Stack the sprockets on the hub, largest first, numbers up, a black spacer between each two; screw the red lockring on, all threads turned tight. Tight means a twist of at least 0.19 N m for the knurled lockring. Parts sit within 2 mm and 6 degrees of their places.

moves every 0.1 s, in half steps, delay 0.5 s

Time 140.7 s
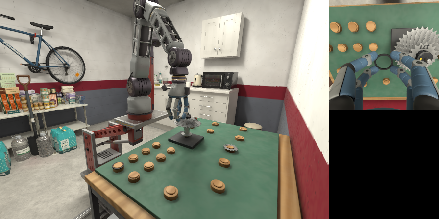C514 R514547408499600499560501580027t519479646i518522647m482521647r482479647e473419462

R509512512
R502504504501500498500
hold
hold
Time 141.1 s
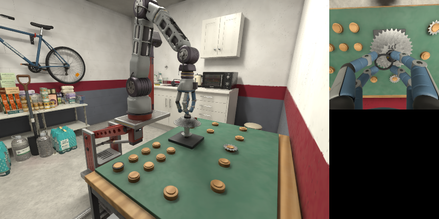C514 R524543423499600499560501580027t519479646i518522647m482521647r482479647e473417469

R502510501
R502518501
R502522501
R500518500
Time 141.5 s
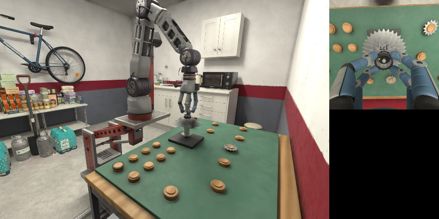C514 R527545426500600500560500580027t519479646i518522647m482520646r482479647e474418469

R500516500i500499499
R500514500
R500512500
R500510500m500499500
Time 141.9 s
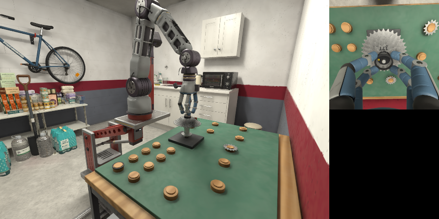C514 R527547426500600500560500580027t519479646i518522647m482520646r482479647e476418468

Rt500501500r500501500
Rt500499500i500500501m500501500r500499500
Ri500501500
Rt500498500i500502500m500501500r500498500
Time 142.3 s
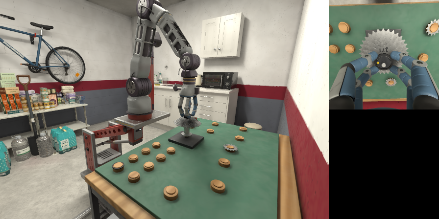C514 R527550426500600500560500580026t519479646i518522646m482520646r482479647e477419467

Rm500502500r500498500
Rt500497500i500504500m500504500r500496500
Rm500505500r500495500
Rr500495500
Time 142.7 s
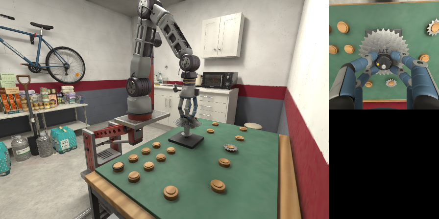C514 R527551426500600500560500580027t519479646i518522646m482521646r482479647e478419466

Rm500503500r500495500
Rm500502500
Rr500498501
hold
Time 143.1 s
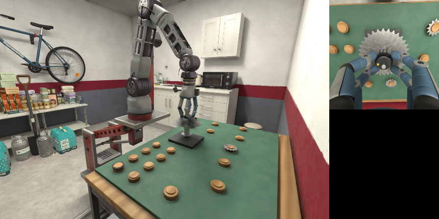C514 R527551426500600500560500580031t519477646i518524646m482522646r482478646e478419466

Rm500499500
Rr500500501
R500500500
R500490500m500499500r500501500
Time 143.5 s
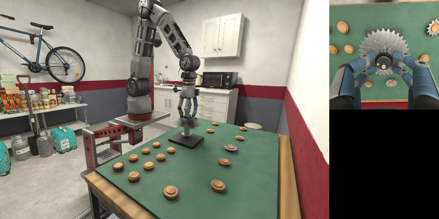C514 R527551426500600500560500580035t519475646i518526646m482526646r482473646e478419466

R503480499t500498500i500502500m500501500r500499500
R508472495t500494500i500506500m500506500r500495499
R517474491t500491500i500510500m500509500r500491499
R534484483500502500500t500489500i500512500m500512500r500489499
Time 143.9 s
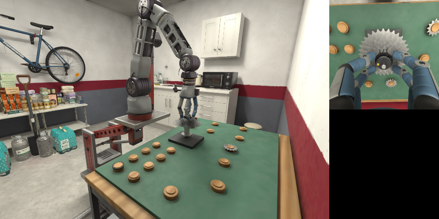C514 R527551426500600500560500580035t519475646i518526646m482526646r482473647e478419466

R553496473500504500500t500491500r500491500
R568514464500508500500r500495500
R578526458500514500500
R586538453500522500500
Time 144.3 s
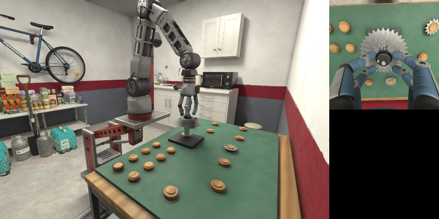C514 R528548426500600500560500580039t519473646i518528646m482527646r482472647e476418468

R590544454500526500500
R590552454501528498500
R587554456501528498500
R578556458499526497500
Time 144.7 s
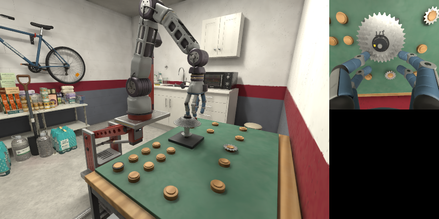C514 R537546421500600500562500578061t519462646i518539646m482538646r482462646e482420463

R571556463498520499500
R558552469498512499500
R544546477
R527536486
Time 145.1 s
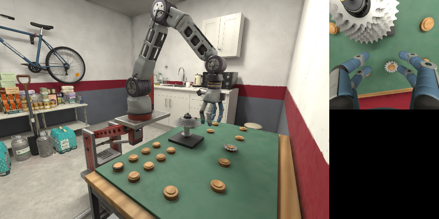C514 R555555412499600501575500567062t519461646i518539646m482539646r482461646e499429452

R514528492
R504514498
hold
R500500500500502500500
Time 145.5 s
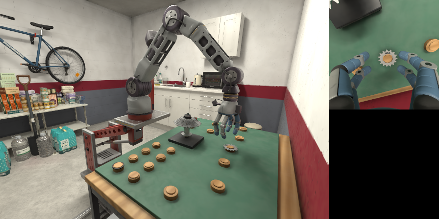C514 R570566404499600500583500555062t519461646i518539646m482539646r482461646e513440444

hold
hold
R500510500
R501522498
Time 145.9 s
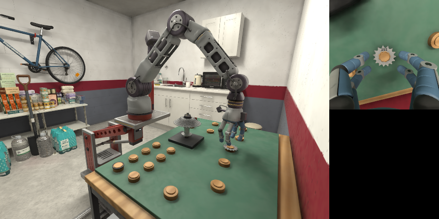C514 R574572402500600500584500555062t519461646i518539646m482539646r482461646e518445441

R503532499
R503536499
R501532498
R501524498
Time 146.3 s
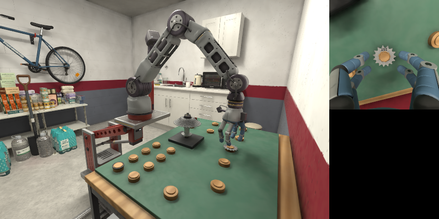C514 R574572402500600500584500554062t519461646i518539646m482539646r482461646e518445441

R500512500
hold
hold
Rt500502500i500498500m500498500r500502500
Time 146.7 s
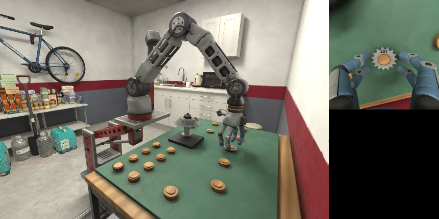C514 R574578402500600500584500554062t519461646i518539646m482539646r482461646e520448439

Rt500505500i500495500m500495500r500505500
hold
Rt500505500i500495500m500495500r500505500
Rt500504500i500495500m500495500r500505500
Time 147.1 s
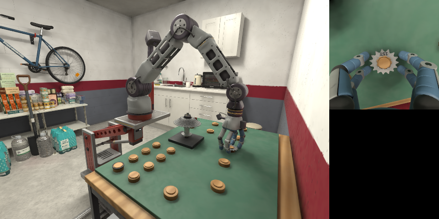C514 R574581401500600500584500554062t519461646i518539646m482539646r482461646e521450438

Rt500504500m500500501
Rt500501500i500499500m500498500r500502500
hold
Rm500496499
Ri500498500m500497500
Rm500498500
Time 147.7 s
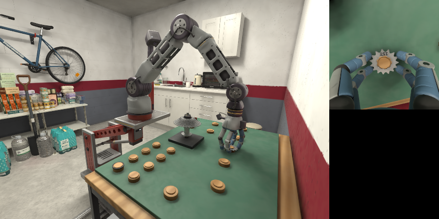C514 R574581401500600500584500554051t519467646i518534646m482534647r482466647e521450438

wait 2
R500490500
R500480500
R496468502
R491464504
R477454512
R464446518500496500500
R447434527500490500500
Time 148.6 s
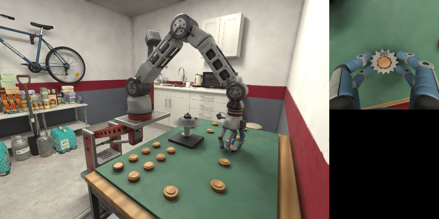C514 R574580401500600500584500554052t519467646i518534646m482534647r482466647e521450438

R436430534500486500500
R425424539500480500500
R422426542502474501500
R416430543502470501500
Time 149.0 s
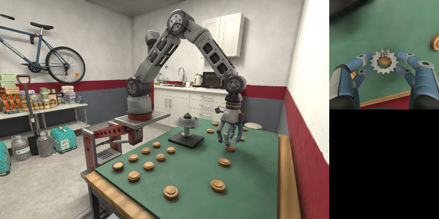C514 R570570404500600500584500555052t519467646i518534646m482534647r482466647e515442442

R413436544499472502500
R413446544499476502500
R416460543501480503500
R425480539502486501500
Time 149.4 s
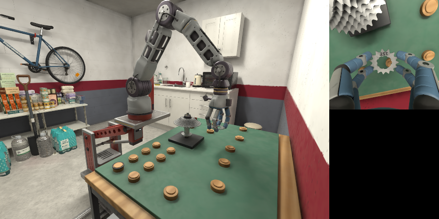C514 R557557410501600500577500564052t519467646i518534646m482534647r482466647e504432449

R437496532
R454506522
R469508517
R485506510
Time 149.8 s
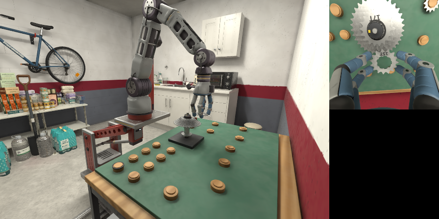C514 R540545419500600500564500577052t519467646i518534646m482534647r482466647e486422461

hold
R501502498
hold
hold
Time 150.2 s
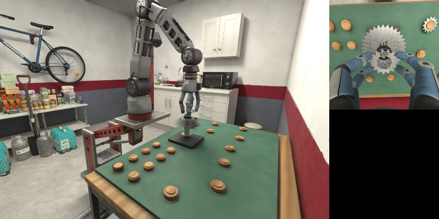C514 R528544425500600500560500580052t519467646i518534646m482534647r482466647e475418468

R500508500
R499516502
R499520502
R499518502
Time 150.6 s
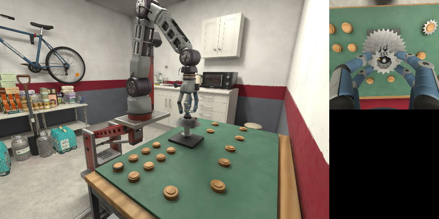C514 R527545426500600500560500580052t519467646i518534646m482534647r482466647e474418469

R500516500
R500514500
R500512500
R500510500
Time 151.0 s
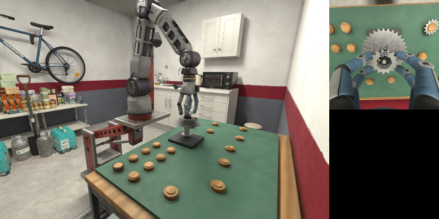C514 R527548426500600500560500580052t519467646i518534646m482534647r482466647e476418468

hold
hold
hold
Ri500499500m500499500r500501500
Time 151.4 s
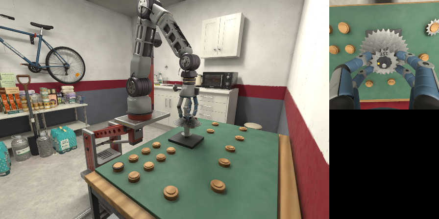C514 R527551426500600500560500580052t519467646i518534646m482534647r482466647e477419466

Rt500501500i500499500m500499500r500501500
Rt500499500i500501500m500501500r500499500
hold
Rt500498500i500502500m500502500r500498500
Rt500498500i500502500m500502500r500498500
Rt500496500i500503500m500504500r500496500
Rm500503500
hold
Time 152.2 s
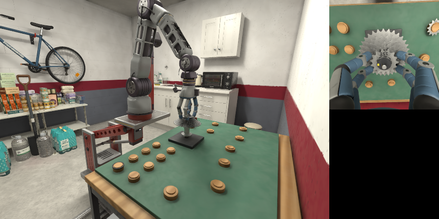C514 R527551426500600500560500580052t519466646i518534646m482535647r482466647e478419466

hold
R500496500
R500486500
R500480500
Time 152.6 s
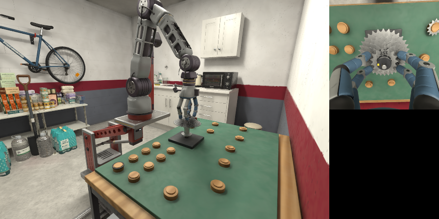C514 R527551426500600500560500580057t519464646i518536646m482537647r482464647e478419466

R501478498
R500484500
R500490500
hold
hold
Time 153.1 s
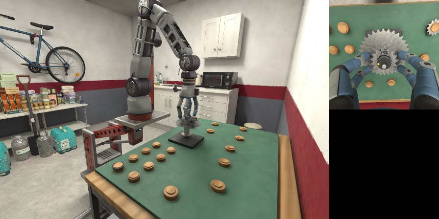C514 R527550426500600500560500580060t519462646i518538646m482538647r482462647e477419466

hold
Rt500498501i500502501m500502501r500498501
Rt500489503i500511503m500510502r500490502
Rt500479503i500523503m500523502r500477502
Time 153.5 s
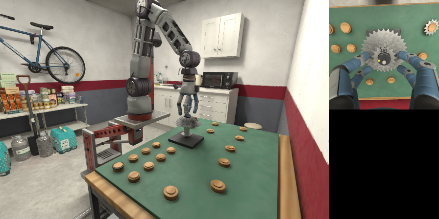C514 R527547426500600500560500580060t519462646i518538646m482538647r482462647e475418468

Rt500473501i500530500m500530500r500470500
Rt500477498i500526497m500526497r500474497
Rt500484497m500515497r500485497
Rt500491497
hold
Rt500499500r500499500
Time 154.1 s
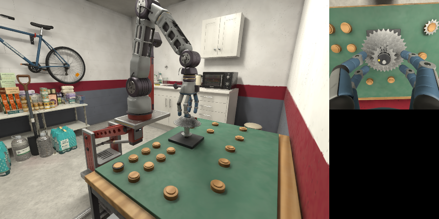C514 R527547426500600500560500580081t519451649i518548649m482548649r482452649e475418468

hold
R495496497t500508500i500496500m500497500r500504500
R489490491t500511500i500493500m500493500r500508500
R479484481t500511500i500490500m500490500r500510500
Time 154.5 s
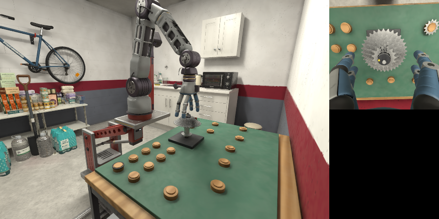C514 R527547426500600500560500580126t519427647i518573647m482573647r482427647e475418468

R469480470t500509500i500489500m500489500r500510500
R455482459t500507500i500489500m500489500r500510500
R442488449t500506500i500489500m500489500r500511500
R429496439t500505500i500489500m500489500r500511500
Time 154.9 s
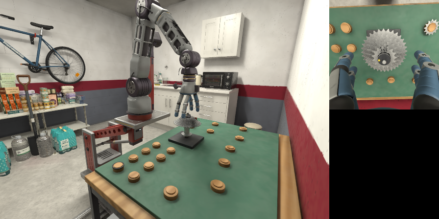C514 R526546426500600500560500580126t519430647i518572647m482572647r482429647e474418469

R423504433t500505500i500489500m500489500r500511500
R419514429t500506499i500488497m500489497r500511497
R419522429t500507499i500488492m500489493r500511493
R421526430t500508500i500488488m500489489r500511489
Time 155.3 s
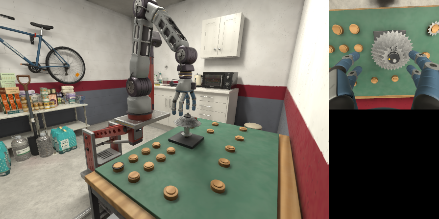C514 R519543419500600501560499580101t519442647i518558647m482558647r482441647e470417469

R422530432t500508498i500490487m500490487r500511487
R422534432t500509494i500490491m500490490r500510490
R422538432t500509490i500496495m500496494r500504494
R424542432t500509488i500497499m500496498r500503498
